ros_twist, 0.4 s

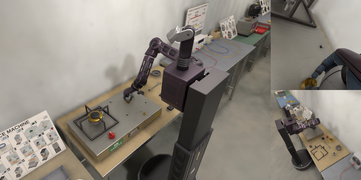R 425 47 111, 0 -1 -100, 77 64 0, 9, tips 14 25 104, 13 54 105, 6 39 55, -9 34 49, -18 35 43. Base. Camera -375 757 1030, 56 -56 -61, -70 -71 0

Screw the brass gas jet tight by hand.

twist: {linear: {x: -0.002, y: 0.000, z: 0.000}, angular: {x: 0.01, y: -0.01, z: 2.06}}
gripper: {position: 0.010}
thumb: {thumb_x: -0.001, thumb_y: -0.003, thumb_z: 0.001}
index: {index_x: 0.000, index_y: 0.000, index_z: 0.000}
middle: {middle_x: -0.002, middle_y: -0.003, middle_z: 0.012}
ring: {ring_x: 0.000, ring_y: 0.000, ring_z: 0.007}
little: {little_x: 0.001, little_y: -0.002, little_z: 0.009}
cmd_vel: {linear: {x: 0.000, y: 0.000}, angular: {z: 0.000}}
